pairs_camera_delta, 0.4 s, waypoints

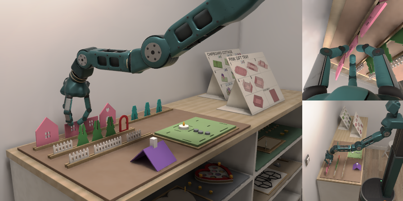R -276 72 1070, -10 98 19, 74 20 -65, 22, tips 0 -19 152, 17 10 152, -17 10 152. Base. Camera 1193, -1 -97 -23

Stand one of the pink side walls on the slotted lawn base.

position x=+0 y=+9 z=+2 rotation rx=+0.1 ry=+0.0 rz=+0.1 grip=-14 thumb thumb_x=+0 thumb_y=+8 thumb_z=+0 index index_x=-7 index_y=-3 index_z=+0 middle middle_x=+7 middle_y=-3 middle_z=+0 | base forward=+0 left=+0 turn_left=+0.0
